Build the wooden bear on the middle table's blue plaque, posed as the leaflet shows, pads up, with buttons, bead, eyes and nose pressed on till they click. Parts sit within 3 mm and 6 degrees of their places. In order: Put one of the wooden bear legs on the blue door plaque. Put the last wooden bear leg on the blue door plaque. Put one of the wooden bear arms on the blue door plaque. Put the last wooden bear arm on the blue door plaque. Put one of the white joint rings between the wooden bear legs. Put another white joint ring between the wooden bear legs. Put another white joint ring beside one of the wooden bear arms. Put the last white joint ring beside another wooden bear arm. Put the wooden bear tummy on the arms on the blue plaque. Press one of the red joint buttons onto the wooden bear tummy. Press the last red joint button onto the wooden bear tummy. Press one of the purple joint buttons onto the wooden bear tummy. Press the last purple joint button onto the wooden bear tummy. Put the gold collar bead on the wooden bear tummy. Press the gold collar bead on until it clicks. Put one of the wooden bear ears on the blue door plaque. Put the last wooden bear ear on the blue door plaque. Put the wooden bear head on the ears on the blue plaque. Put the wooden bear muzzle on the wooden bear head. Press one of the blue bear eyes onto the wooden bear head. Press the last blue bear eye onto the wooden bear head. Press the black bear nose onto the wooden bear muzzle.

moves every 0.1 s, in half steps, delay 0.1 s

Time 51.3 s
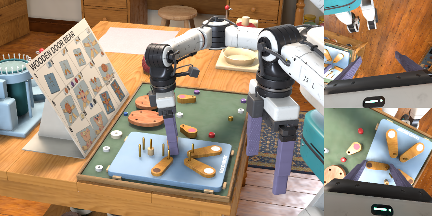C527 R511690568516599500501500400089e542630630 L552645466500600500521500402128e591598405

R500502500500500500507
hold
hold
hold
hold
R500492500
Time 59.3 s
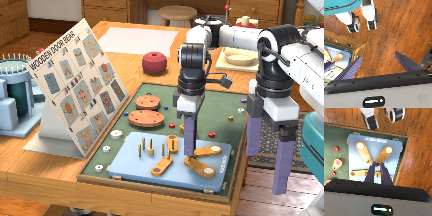C527 R520682546501600500475500403018e535625618 L552645466500600500521500402128e591599405

hold
hold
R500508500
R500516500
R500520500
R500522500
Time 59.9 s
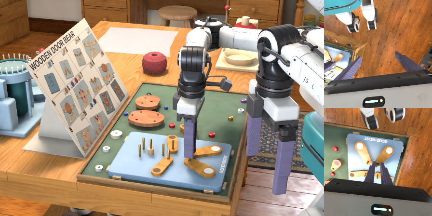C527 R520685546501600500475500403018e535627619 L552645466500600500521500402128e591599405

R500518500
R500512500
hold
hold
R500502500500500500510
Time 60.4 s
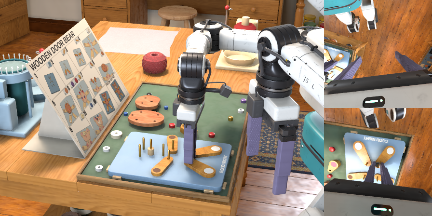C527 R520688546501600500475500403018e535628619 L552645466500600500521500402128e591599405

R500502500500500500507
hold
hold
hold
R501486498
R500470500
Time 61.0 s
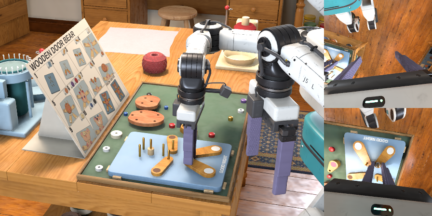C527 R520688546501600500475500403025e535628619 L552645466500600500521500402128e591599405

R495452502
R487440505
R464454512
R439476523500500500506
R420490532
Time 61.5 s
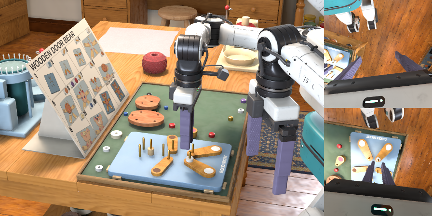C527 R516677547501600500475500403025e535623618 L552645466500600500521500402128e591599405

R407498537
R401502539
R399502538
R399500538
R399500538
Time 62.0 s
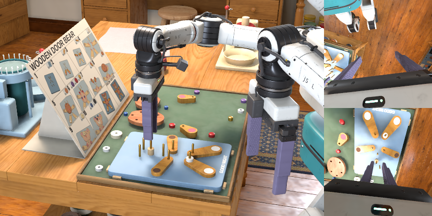C527 R491675557502600500475500403031e534623616 L552645466500600500521500402128e591599405

R401504539
R407514535
R426538528501498503500
R448558518
R472554509
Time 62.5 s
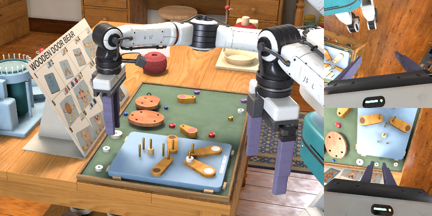C527 R467679567502600499476500403031e530622604 L552645466500600500521500402128e591599405

R489538504
R497520501
hold
hold
hold
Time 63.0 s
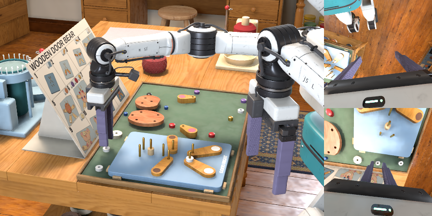C527 R463688568501600500476500403031e529625602 L552645466500600500521500402128e591599405

hold
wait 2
R500508500
R500516500
R497522501
R497524501
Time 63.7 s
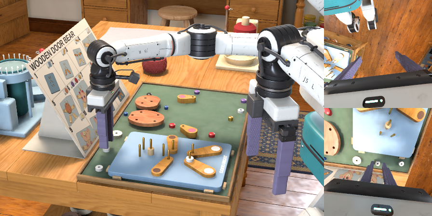C527 R463691568501600500476500403031e529627602 L552645466500600500521500402128e591599405

R500522500
R500516500
R500508500
hold
hold
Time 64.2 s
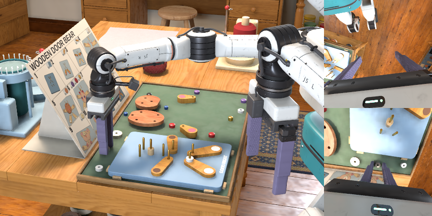C527 R463695568501600500476500403031e529628602 L552645466500600500521500402128e591599405

R500500500500500500468
hold
hold
hold
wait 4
R500486500
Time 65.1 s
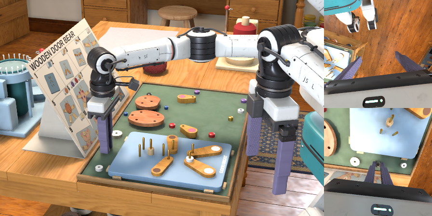C527 R463695568501600500476500403018e529629602 L552645466500600500521500402128e591599405

R500470500
R503446499
R512430499
R536428494
R565442488
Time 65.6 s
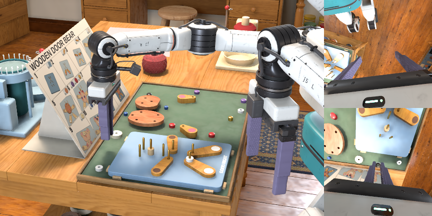C527 R467680567500600500476500403018e530622606 L552645466500600500521500402128e591599405

R584466483
R596488482
R601500480
R602502478
R602502478e520500538
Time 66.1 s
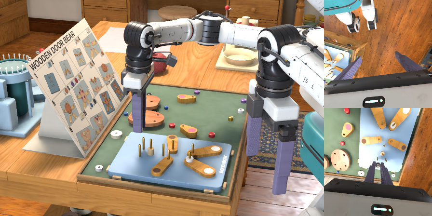C527 R492675562499600500476500403018e536623621 L552645466500600500521500402128e591599405

R601502480
R599502479
R597504480
R583508482
R563514487
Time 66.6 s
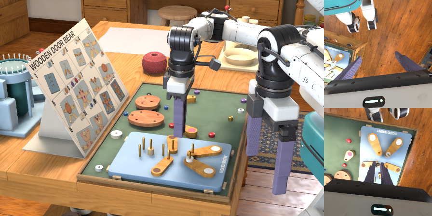C527 R516675557499600500476500403018e539623627 L552645466500600500521500402128e591599405

R537522490
R515524496
R504516500
hold
hold
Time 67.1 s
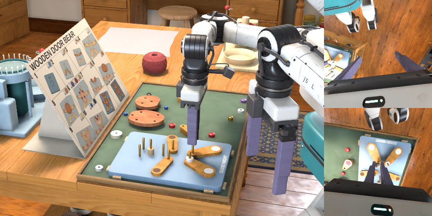C527 R523680556501600500476500403018e540625628 L552645466500600500521500402128e591599405

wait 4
R501504498
R501508498
R501510498
R500508500
R500508500
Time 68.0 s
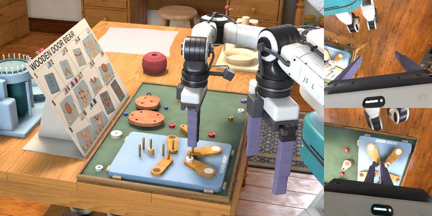C527 R523682556501600500476500403018e540626628 L552645466500600500521500402128e591599405

R500508500
R500506500
hold
hold
hold
R500506500
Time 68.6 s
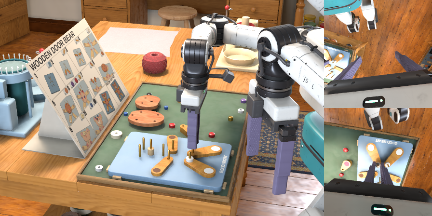C527 R523683556501600500476500403018e540626628 L552645466500600500521500402128e591599405

R500514500
R500520500
R500522500
R500518500
R500512500
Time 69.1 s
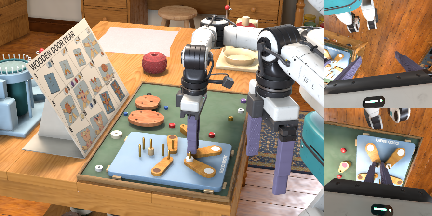C527 R523687556501600500476500403018e540628628 L552645466500600500521500402128e591599405

R500506500
hold
hold
R500502500500500500510
R500502500500500500507
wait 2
